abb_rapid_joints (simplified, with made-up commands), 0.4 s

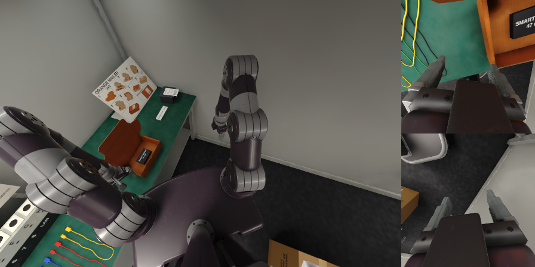R joints 13 44 10 118 -1 8 -102, 386 -265 913, 0 -1 -100, 100 0 0, 76. L joints 32 41 12 136 1 -9 -9, 269 319 909, 0 0 -100, 41 -91 0, 94. Torso joints 795. Base. Camera 6 -19 1654, 48 -16 -86, -32 -95 0
T_ROB_R: MoveAbsJ [13.2,43.5,10.4,117.6,-1.2,8.3,-102.0], v10, fine, tool0;
T_ROB_R: g_MoveTo 76.4;
T_ROB_L: MoveAbsJ [31.7,40.8,12.4,135.8,1.1,-9.1,-8.7], v10, fine, tool0;
T_ROB_L: g_MoveTo 94.0;
Set_torso [795.1];
Set_base [0.0,0.0,0.0];

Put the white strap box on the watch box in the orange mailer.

T_ROB_R: MoveAbsJ [13.1,43.5,10.4,117.6,-1.5,8.3,-101.7], v20, fine, tool0;
T_ROB_L: MoveAbsJ [31.7,40.7,12.4,135.8,0.8,-9.1,-8.5], v20, fine, tool0;
Set_base [-0.1,4.7,-1.2];
